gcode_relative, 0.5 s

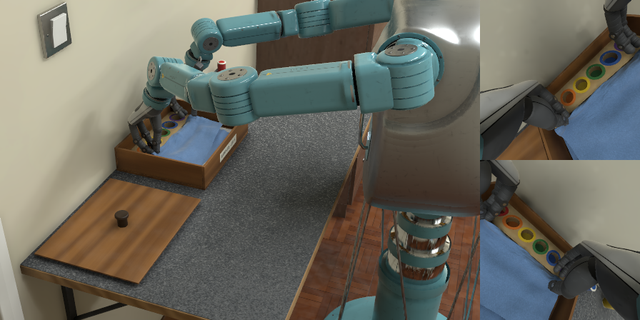R 644 -63 66, -25 0 -97, 97 0 -25, 19, tips 15 30 124, 21 64 126, 4 63 125. L 649 119 55, -25 0 -97, -97 0 25, 0, tips 13 -40 125, 21 -48 125, 4 -49 126. Base. Camera -27 1277 845, 31 -79 -53, -93 -37 1

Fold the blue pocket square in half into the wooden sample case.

T1 G91 G1 X-26.7 Y-8.6 Z4.3 A0.0 B-0.3 C0.0 S18.6
T2 G91 G1 X0.0 Y0.0 Z0.0 A0.0 B0.0 C0.0 S0.2
